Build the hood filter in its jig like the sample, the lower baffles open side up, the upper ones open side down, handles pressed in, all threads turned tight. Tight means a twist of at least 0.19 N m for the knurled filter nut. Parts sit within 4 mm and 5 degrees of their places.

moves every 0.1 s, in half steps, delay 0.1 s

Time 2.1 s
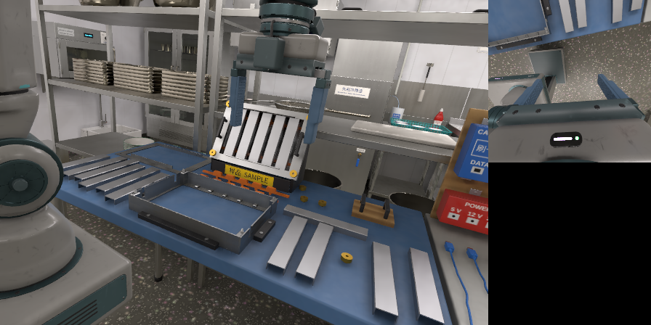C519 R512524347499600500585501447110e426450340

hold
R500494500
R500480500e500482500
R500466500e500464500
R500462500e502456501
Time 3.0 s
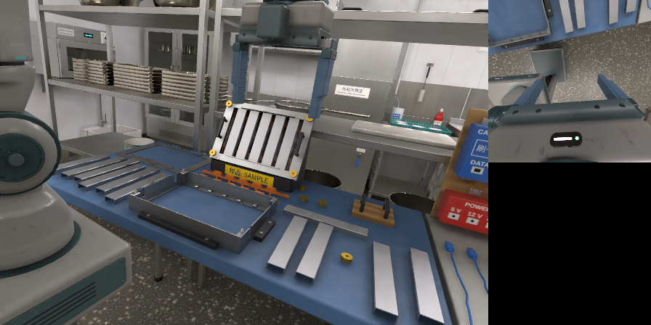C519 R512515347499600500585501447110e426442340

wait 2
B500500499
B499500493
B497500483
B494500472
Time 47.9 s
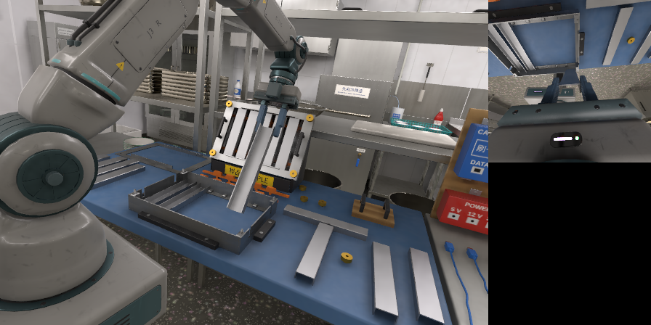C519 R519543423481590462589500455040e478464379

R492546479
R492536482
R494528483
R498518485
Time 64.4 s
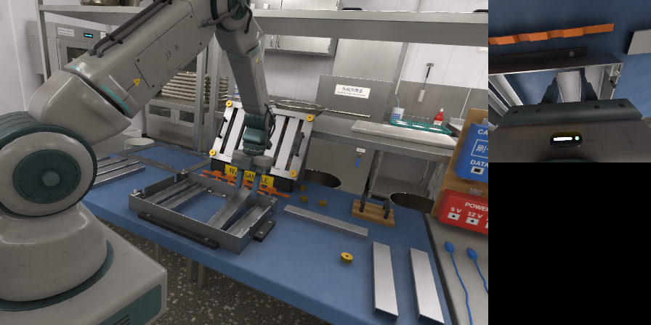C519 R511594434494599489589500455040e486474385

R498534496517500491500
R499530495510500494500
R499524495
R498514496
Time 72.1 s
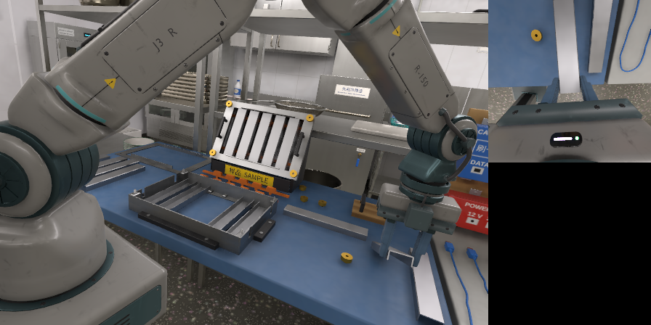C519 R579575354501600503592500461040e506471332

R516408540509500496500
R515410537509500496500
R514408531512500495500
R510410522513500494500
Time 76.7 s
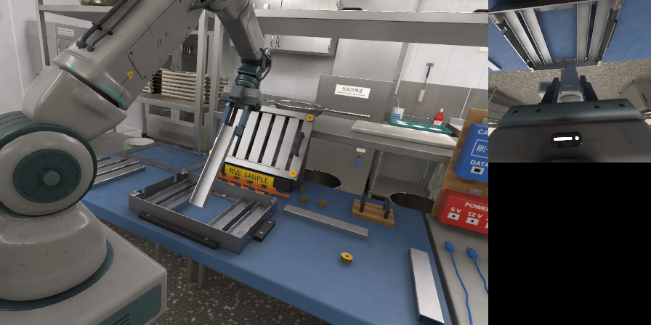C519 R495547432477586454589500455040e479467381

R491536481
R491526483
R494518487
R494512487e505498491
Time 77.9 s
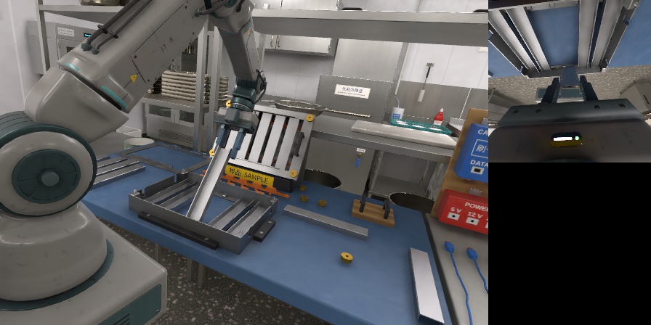C519 R493562429477585453589500455040e482469382

R517564534
R515566530497500501500
R511558521
R509548512
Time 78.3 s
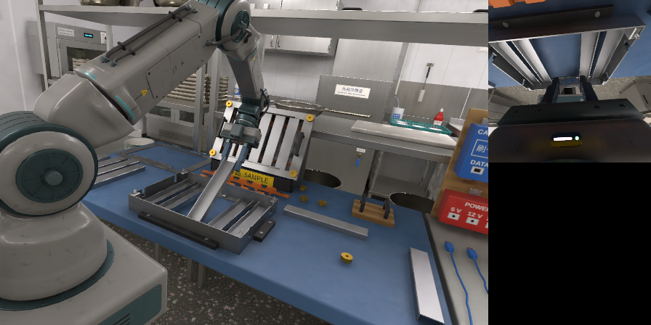C519 R497574437475583451589500455040e487481391

R502530504500500500500
hold
hold
hold
R501514498512500495508
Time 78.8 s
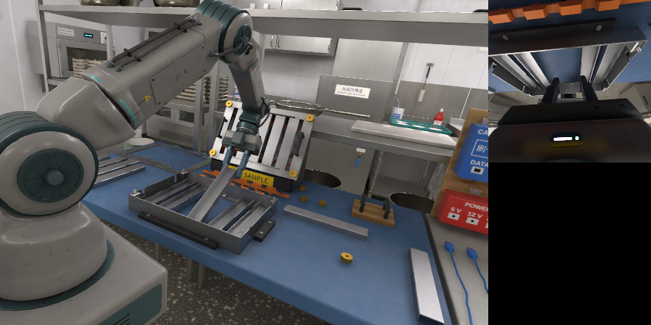C519 R498579438475583451589500455040e488486394

R506528501525500489500
R505534503531500486500
R503540502534500483500
R500542500534500483500
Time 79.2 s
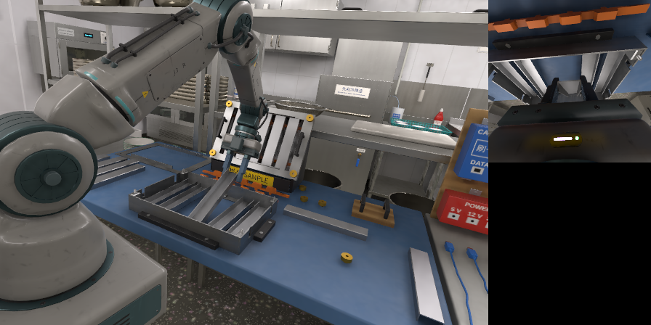C519 R499584439481591464589501455040e488481391

R498542499534500483500
R500544500530500485500
R499542497526500487500
R498540496522500490500
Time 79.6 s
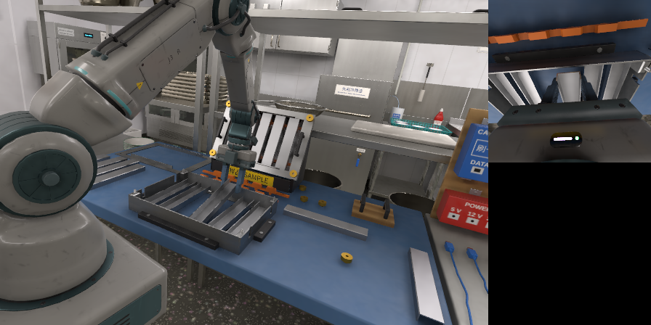C519 R499593440493599486589500455040e485475386

R498536496518500492500
R498530496510500494500
R498524496
R498514496
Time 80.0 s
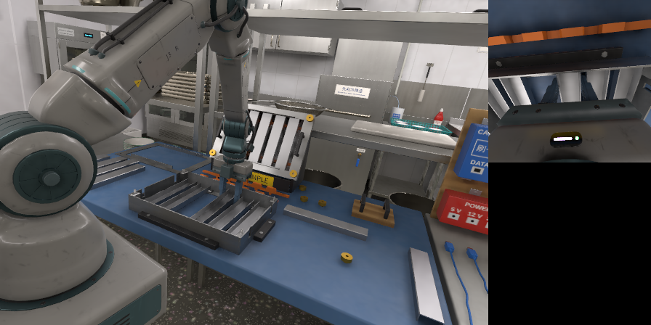C519 R499601439499600499589501455040e485474385

hold
hold
R500500500500500500500
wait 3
R500500500500500500510
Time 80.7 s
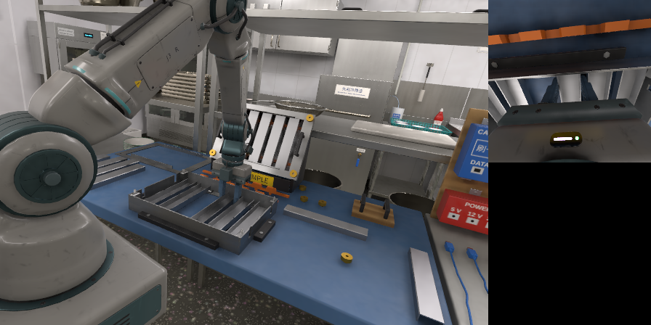C519 R499602439500600500589500455040e485474386

R500500500500500500504
hold
hold
hold
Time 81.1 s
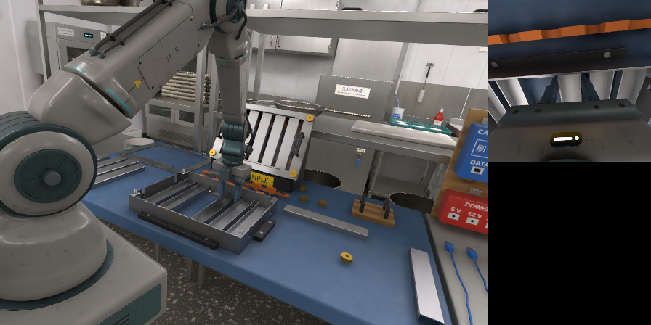C519 R499602439500600500589500455044e484474386

hold
R499478497
R499452497
R500424496
R506412494
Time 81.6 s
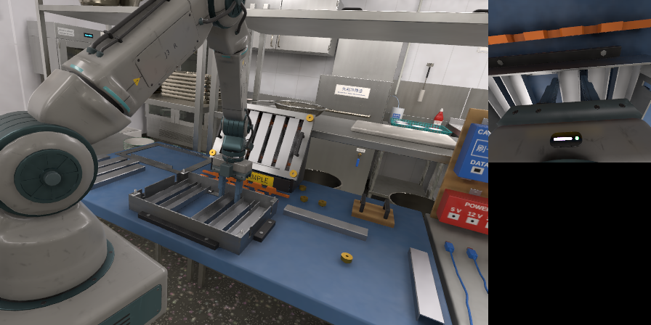C519 R499597439500600500589500455044e483471384

R527422474
R552444452
R568472436
R575492428499500502506
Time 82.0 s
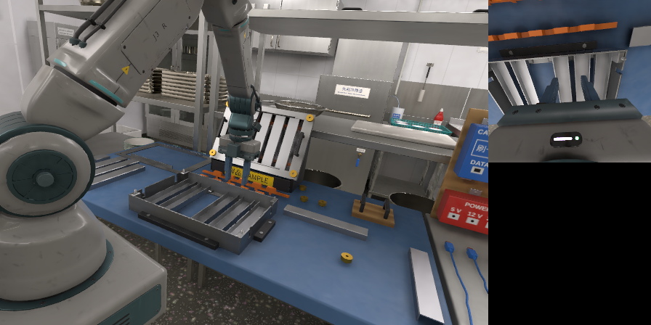C519 R504581433500600500589500455044e481463373

R575500424
R575500424
R577500425
R576500426499500497500
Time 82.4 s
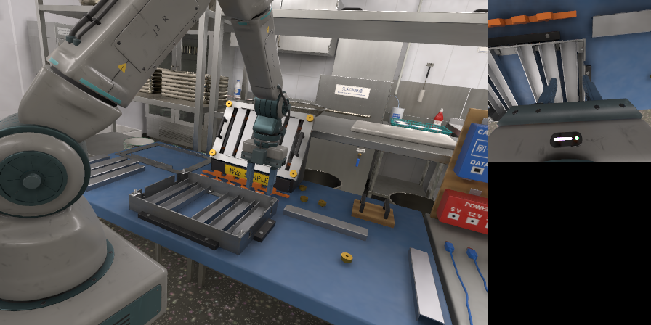C519 R521580417499600500589501455050e487461363

R576500426e528504456
R576500426
R577500425500502500500
R577500425
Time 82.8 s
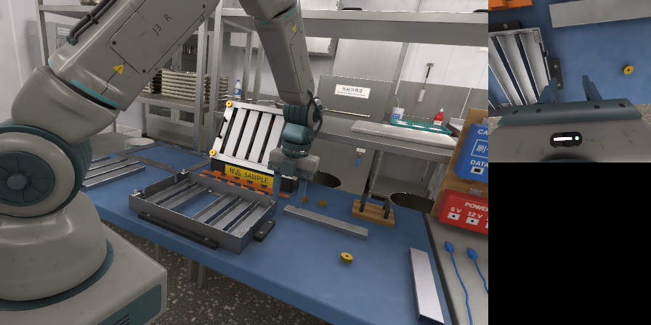C519 R537580402500600500590500455050e493462354

R574500425
R574500425
R576500426
R576498426
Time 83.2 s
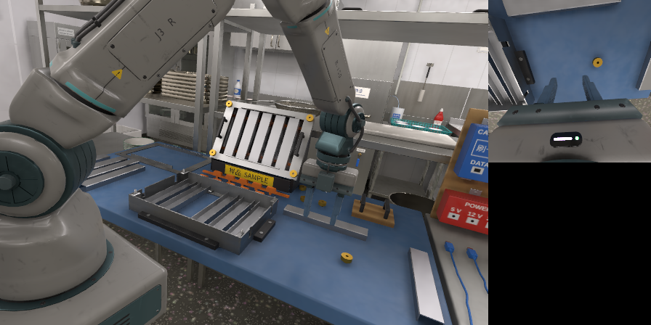C519 R554580385499600500589501455050e499465345

R576500426
R575500424
R575500424499500497500
R574500425
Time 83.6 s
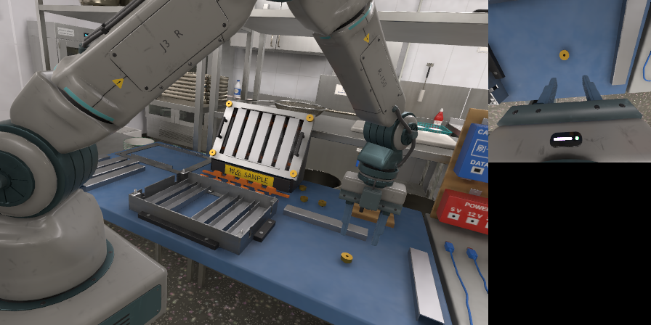C519 R570580369499600500589501455050e506471337

R573500427
R571500431e535542465
R563500440e530540469
R551500449498502499500e525534478
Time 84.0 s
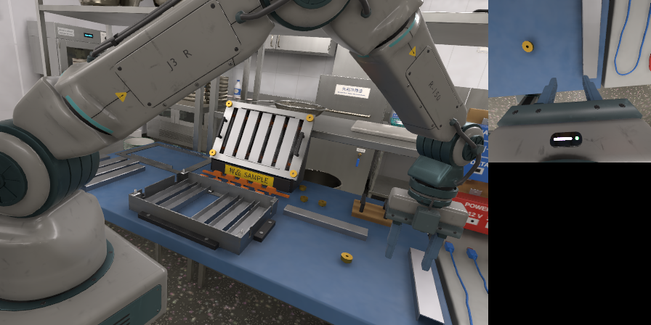C519 R587580353500600500589500455050e513478330

R535500465e517524487
R522500478
R511498490
hold
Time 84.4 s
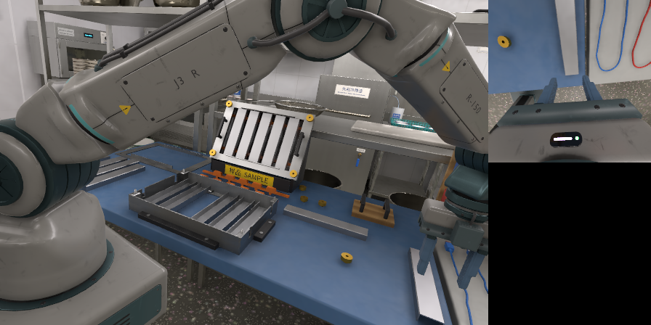C519 R595580345500600500589500454050e517484326

hold
R499518502500498500500
R502540501
R502562501502498501500
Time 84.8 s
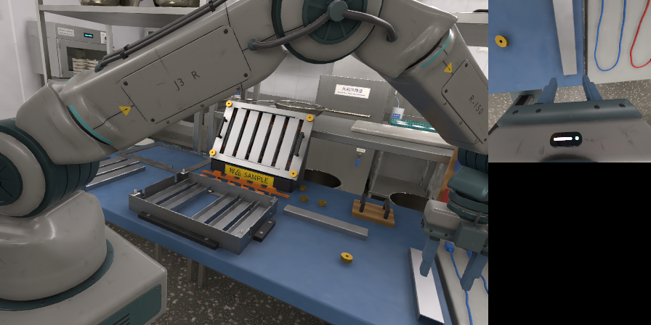C519 R595581345500600500589500455050e518485326

R503570502
R502568501500498500500
R500556500
R500538500
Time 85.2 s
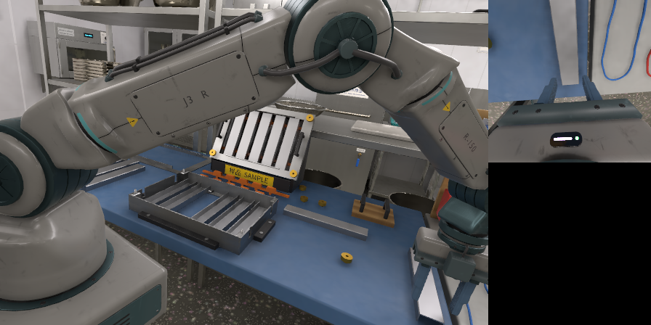C519 R596595345500600500590500456050e522492327

R500522500
R500510500
hold
hold
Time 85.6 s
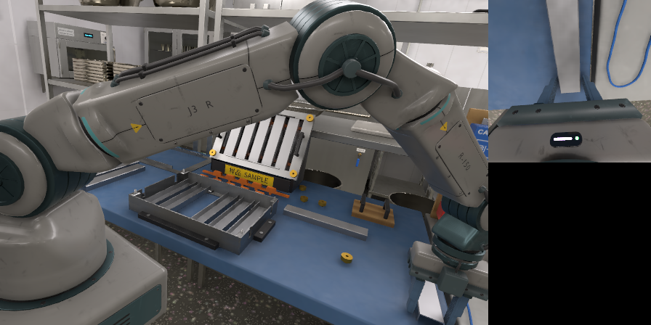C519 R596601345500600500590500456050e524495327

R500500500500500500497
hold
R500500500500500500497
hold
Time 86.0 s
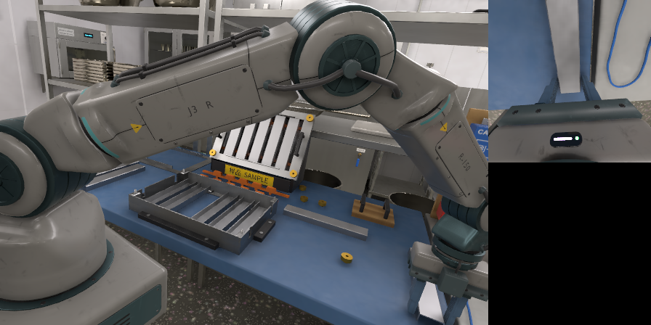C519 R596601345500600500590500456044e524496327

R500498500501500498497
hold
R498500499500500500497
hold
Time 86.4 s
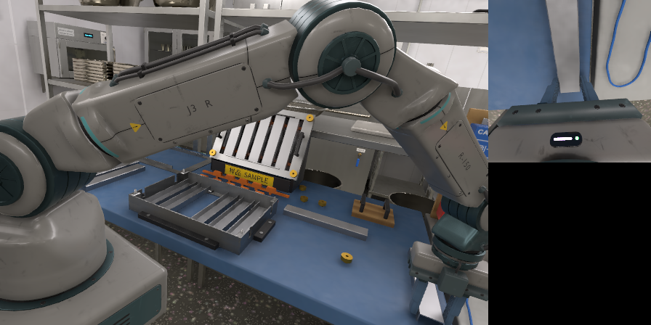C519 R596601345501600500590500456040e523495327

hold
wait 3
R501480505
R504456509
R506428513
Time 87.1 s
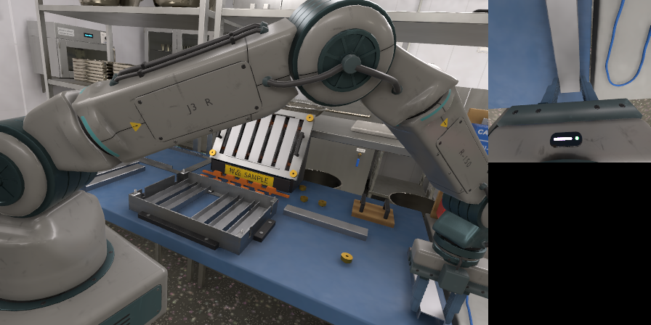C519 R596598346500600500590500456040e523494327

R509412517
R512406523503500499500
R515406530505500499500
R516406535506500497500
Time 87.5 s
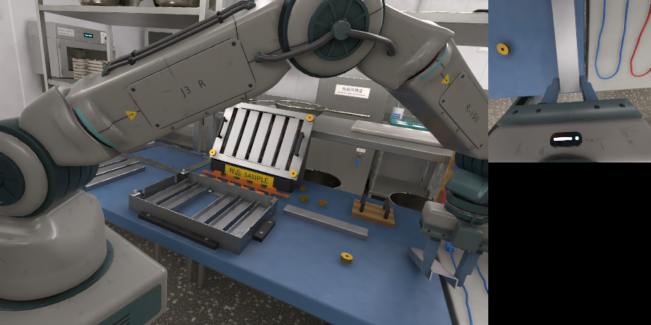C519 R598580350501600502590500456040e520488329

R519408539508500495500
R519408542510500494500
R518408536510500494500
R513408529512500495500
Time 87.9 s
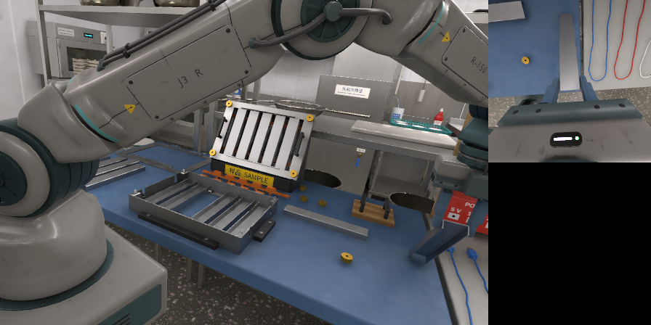C519 R602560358504600508590500456040e517483331

R510408522513500494500
R508420514511500493500
R505436508509500496500
R503456506506500497500
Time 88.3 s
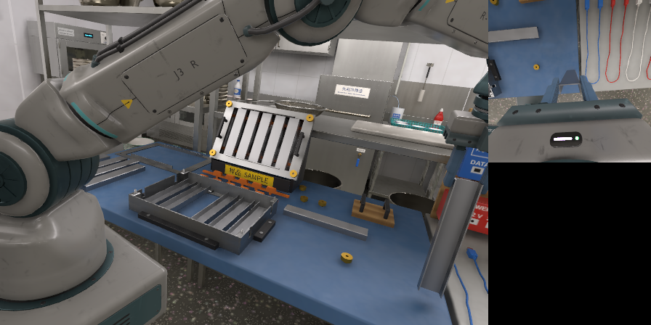C519 R604541363508598516590500456040e514480332

R502472504504500498500
R501486503
hold
hold
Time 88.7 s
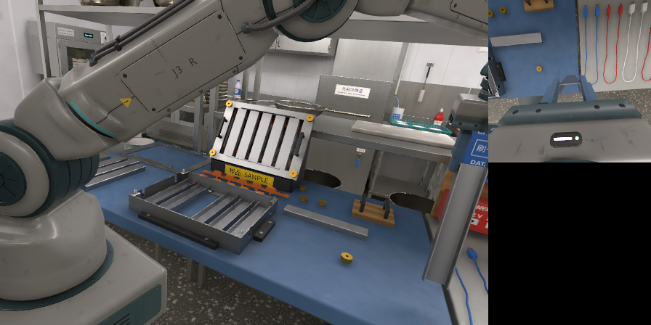C519 R605536363509598519590500456040e514479331

hold
hold
R498478499500500500495
R495456501
R471450518497500501500
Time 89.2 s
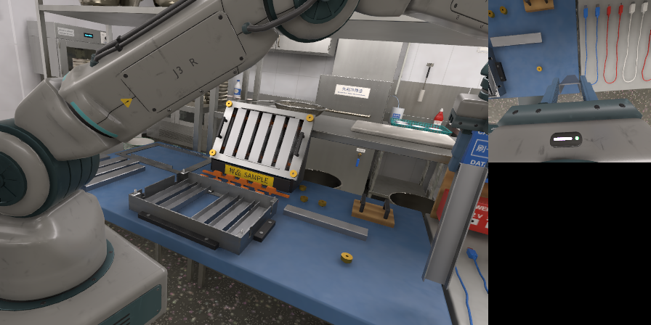C519 R605535363509598519590500456040e514479332

R445464537494500503500e464458509
R426484551491500504500
R416502555490500506500
R413510557490500506500
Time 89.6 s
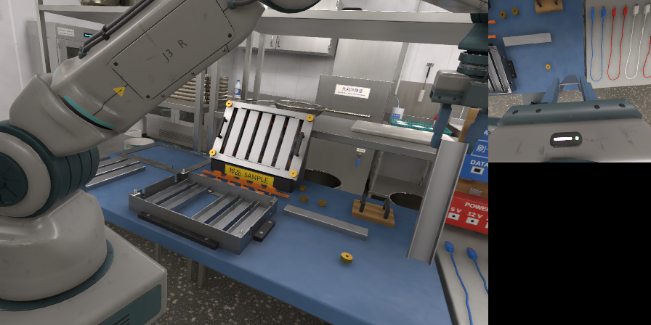C519 R595527370508599515590499456040e506471334

R412512559490500506500
R412510559491500507500
R414510558490500508500
R414512556489500507500
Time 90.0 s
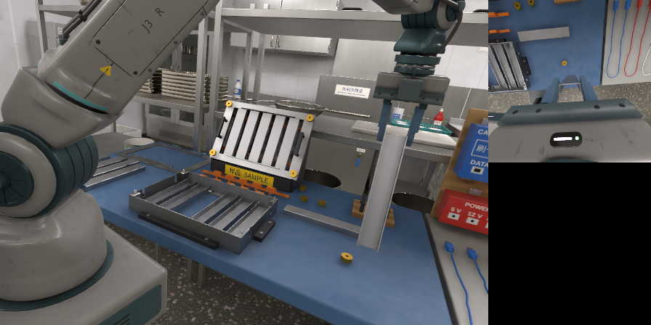C519 R575530383504600507590499456040e495461339

R413512557490500506500
R413510557490500506500
R414510558490500506500
R414512558490500506500
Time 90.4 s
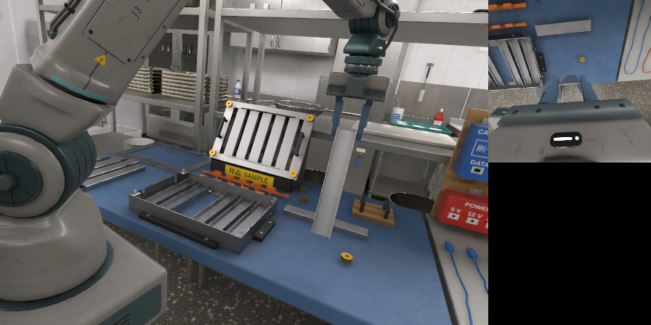C519 R556532395500600499590500456040e487456345

R413510557490500506500e480492523
R413510557490500506500
R414510556490500506500
R413510557490500506500
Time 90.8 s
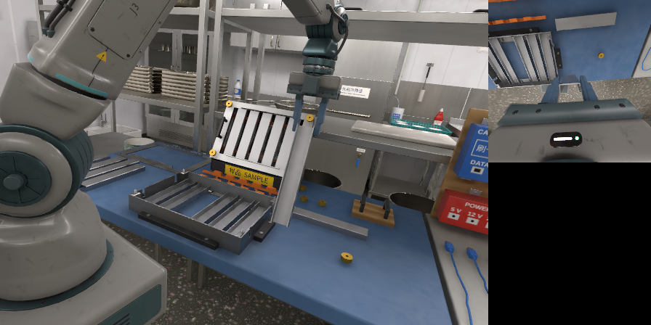C519 R537535407496600491590500456040e481454350

R413510557490500506500
R414512558490502506500
R414512558490500508500
R413510557491500507500
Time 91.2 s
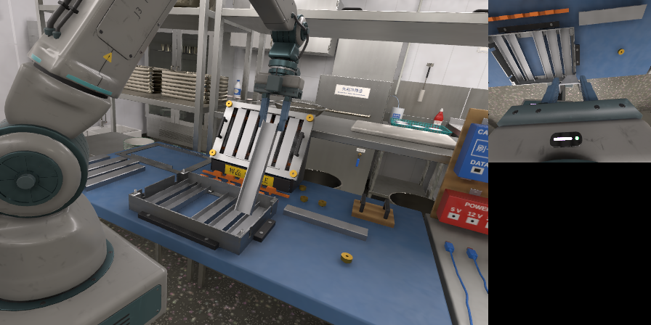C519 R518537420492598483589499455040e478455358

R413510557490500506500
R415510557490500506500
R418510556490500506500e500522547
R429508546492500505500
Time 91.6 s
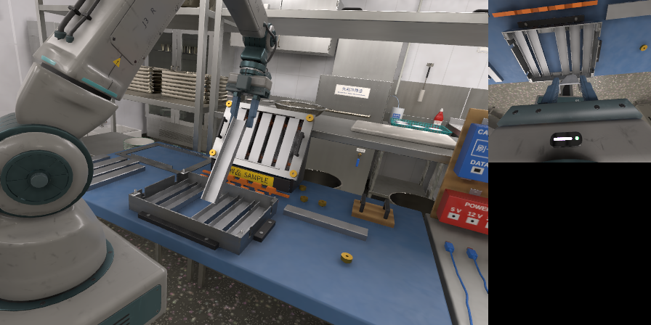C519 R499540432488596476590500456040e476458368

R441508537492500505500
R459504527
R476504516496500502500
R490500506
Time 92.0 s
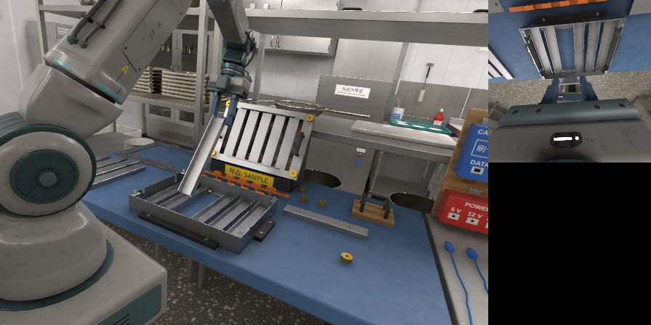C519 R486541441486594470590500456040e476461376

hold
hold
R500500500
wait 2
R498524492
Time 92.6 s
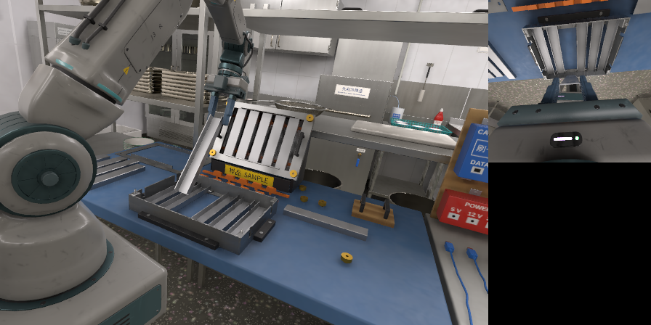C519 R485541442485594470590500455040e476462377

R496548486
R494554483
R491546481
R491536481
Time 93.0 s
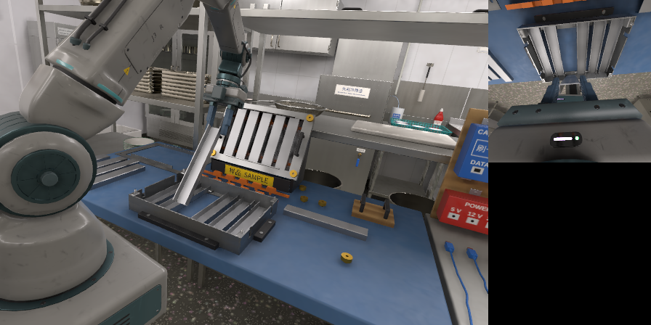C519 R484550439485594470590500455040e476462377

R491526483
R494518487
R494512487
R494512487
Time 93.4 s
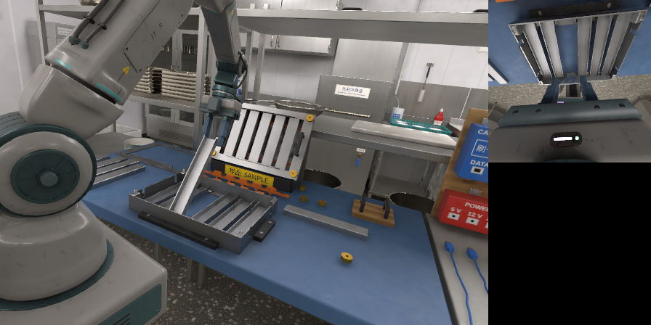C519 R482556436485594470590500455040e476462376

R494514487
R496512491499500502500
R500512496
R505520508495500501500
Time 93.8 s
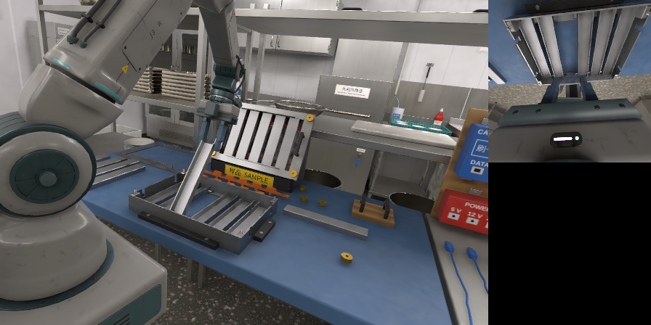C519 R481559434485594470589500455040e476461375

R509534517491500504500
R513548526486500508500
R515556530483500509500
R513562529482500508500
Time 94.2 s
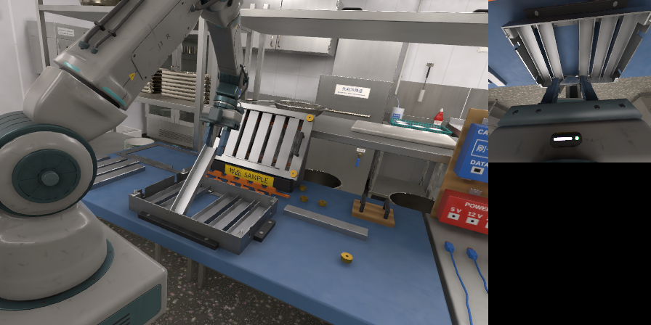C519 R483564438482592464589500455040e480468382

R511564525483500509500e531580558
R508558518486500508500
R503546511490500506500
R501526503494500503500
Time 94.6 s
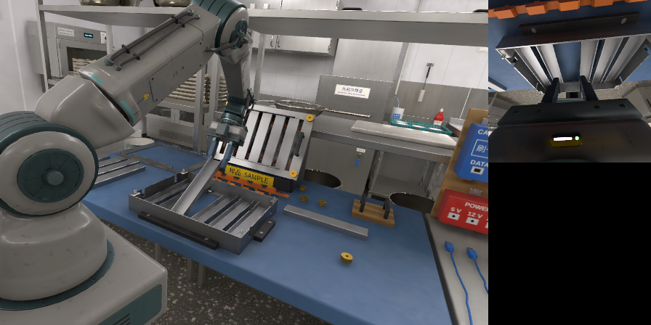C519 R486576444476585453589500455040e486484395

R498512496
hold
hold
R498516496512500495508
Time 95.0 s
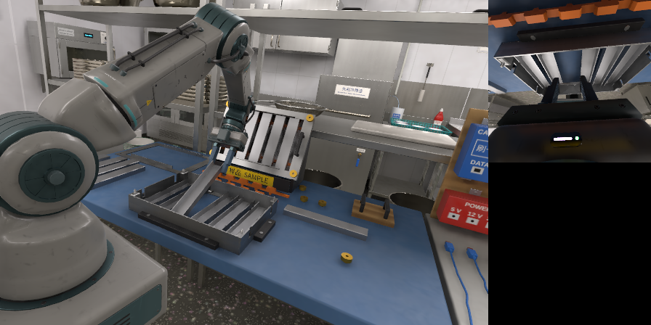C519 R487579445476584451589500455040e487488397

R499528497525500489500
R499534497531500486500
R501538498532500484500
R498542499534500483500
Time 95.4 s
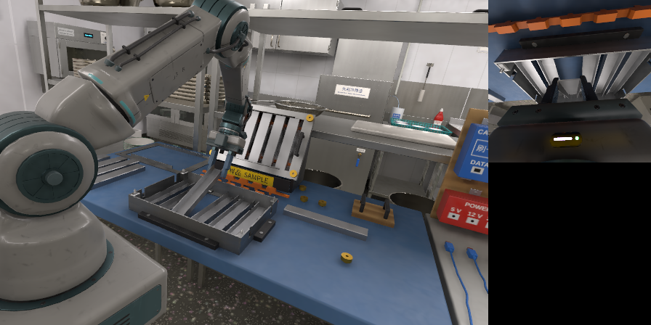C519 R487584445481592464589501455040e486482393

R498542499534500483500
R498540499531500486500
R499540497526500487500
R499538497522500490500
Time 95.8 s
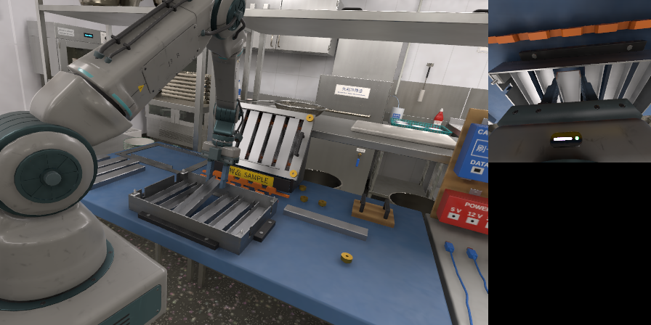C519 R487593445493599487590501455040e484475388

R497534498518500492500
R498528496
R498522496
R498514496
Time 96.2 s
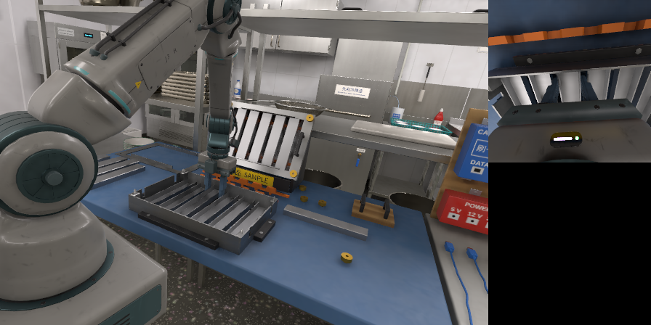C519 R487600445499600500589501455040e482474388

hold
R498502496500500500500
hold
hold
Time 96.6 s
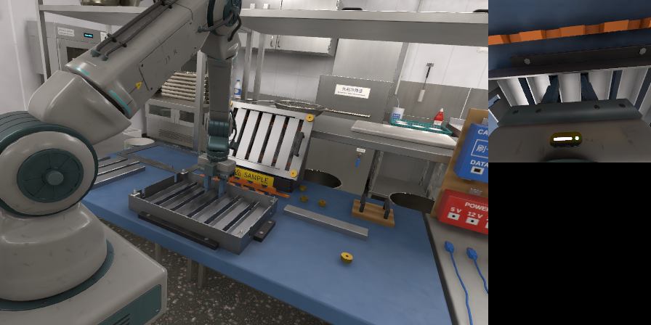C519 R487602445499600501589501455040e482475389

R500498500500500500500
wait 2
R500500500
R500500500500500500510
R500500500500500500504
hold
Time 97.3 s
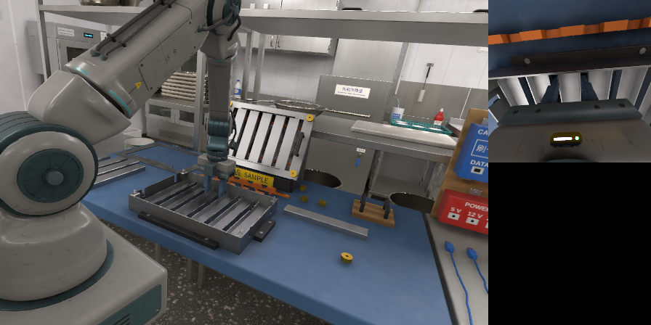C519 R487602445499600501589501455049e482475389

hold
hold
hold
R498478499
R499452497
